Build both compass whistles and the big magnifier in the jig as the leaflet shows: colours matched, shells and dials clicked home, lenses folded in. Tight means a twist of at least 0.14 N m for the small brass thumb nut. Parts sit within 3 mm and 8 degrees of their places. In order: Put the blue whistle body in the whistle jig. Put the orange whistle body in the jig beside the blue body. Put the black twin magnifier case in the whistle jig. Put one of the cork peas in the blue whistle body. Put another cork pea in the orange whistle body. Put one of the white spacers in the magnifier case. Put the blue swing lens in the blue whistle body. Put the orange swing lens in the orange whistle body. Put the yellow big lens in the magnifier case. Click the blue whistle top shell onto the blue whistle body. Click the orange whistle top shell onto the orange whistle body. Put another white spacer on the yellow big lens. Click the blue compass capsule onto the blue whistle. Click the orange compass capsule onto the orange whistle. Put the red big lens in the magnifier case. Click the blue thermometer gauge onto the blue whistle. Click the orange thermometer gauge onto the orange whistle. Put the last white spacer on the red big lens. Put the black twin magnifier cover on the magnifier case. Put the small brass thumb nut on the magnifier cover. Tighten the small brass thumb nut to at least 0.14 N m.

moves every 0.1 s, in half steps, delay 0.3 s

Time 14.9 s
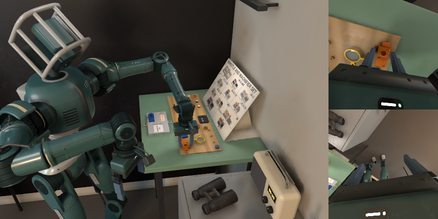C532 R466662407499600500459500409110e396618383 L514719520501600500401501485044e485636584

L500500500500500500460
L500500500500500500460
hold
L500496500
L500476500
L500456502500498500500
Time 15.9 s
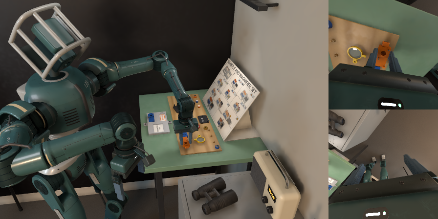C532 R466662407499600500459500409110e396618383 L514713521501600500401501483031e484634586

L475500556500426500500e471500553
L472502564500416500500e462502563
L471502568500412500500e458504560
L469500569500410500500e452506562
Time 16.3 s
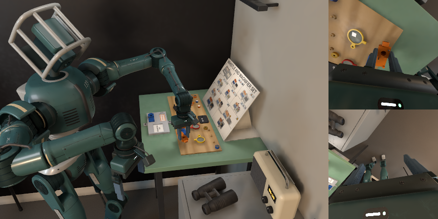C532 R466662407499600500459500409110e396617383 L511712529500600500414500450031e479633595

L469498569500408500500
L469500569500408500500
L469502569500410502500
L469500569500410502500
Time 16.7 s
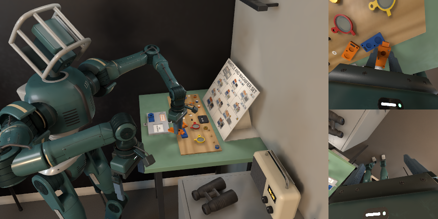C532 R466662407499600500459500409110e396618383 L504712544501600499464500407031e469634609

L469500569502408500500
L469500569502408500500
L469500567500408500500
L471500568500408500500
